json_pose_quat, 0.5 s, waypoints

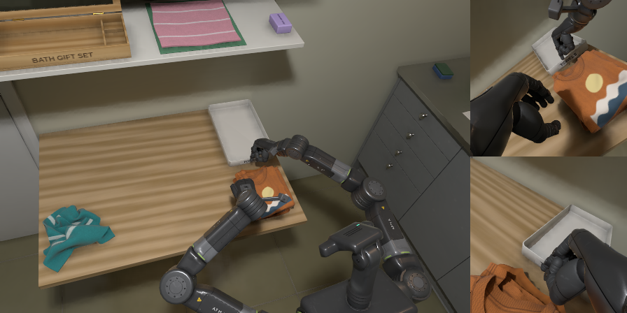R 771 22 74, 5 39 -92, 97 20 14, 0, tips 21 44 80, 18 48 125, 6 43 74, -10 40 66, -22 39 60. L 559 143 153, 12 -13 -98, -97 20 -14, 31, tips 15 -24 124, 21 -70 125, 4 -70 125, -13 -70 122, -28 -72 109. Base. Camera -48 537 1244, 56 -30 -77, -36 -93 9
{"right": {"position": [0.771, 0.022, 0.074], "rotation": [0.103, -0.610, -0.767, -0.172], "gripper": 0.000, "thumb": [0.021, 0.044, 0.080], "index": [0.018, 0.048, 0.125], "middle": [0.006, 0.043, 0.074], "ring": [-0.010, 0.040, 0.066], "little": [-0.022, 0.039, 0.060]}, "left": {"position": [0.559, 0.143, 0.153], "rotation": [0.006, -0.628, 0.773, -0.087], "gripper": 0.031, "thumb": [0.015, -0.024, 0.124], "index": [0.021, -0.070, 0.125], "middle": [0.004, -0.070, 0.125], "ring": [-0.013, -0.070, 0.122], "little": [-0.028, -0.072, 0.109]}, "base": [0.000, 0.000, 0.000]}

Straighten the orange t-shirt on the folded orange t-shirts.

{"right": {"position": [0.772, 0.027, 0.037], "rotation": [0.101, -0.608, -0.768, -0.174], "index": [0.017, 0.049, 0.124], "ring": [-0.010, 0.040, 0.067]}, "left": {"index": [0.021, -0.069, 0.125], "middle": [0.004, -0.071, 0.125], "ring": [-0.013, -0.071, 0.122], "little": [-0.027, -0.073, 0.109]}}
